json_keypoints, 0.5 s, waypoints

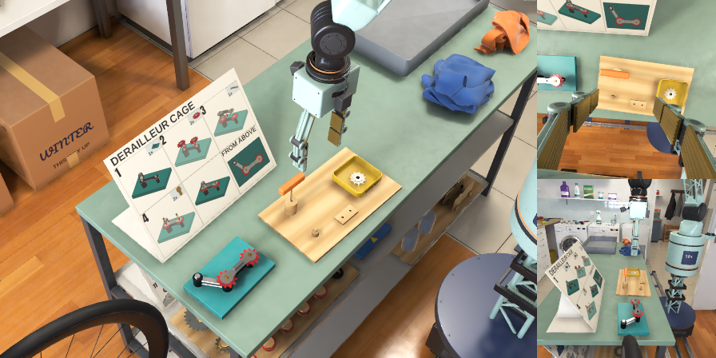R 472 -497 244, 1 -1 -100, -100 6 -1, 105. Camera 1329 123 1385, -48 -43 -77, -68 74 1
{"arm": {"points": [470.7, -495.5, 363.9, 534.3, -500.8, 244.7, 410.0, -493.8, 243.1]}}

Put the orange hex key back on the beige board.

{"arm": {"points": [468.0, -492.7, 366.9, 530.3, -496.3, 246.9, 406.0, -489.3, 246.8]}}
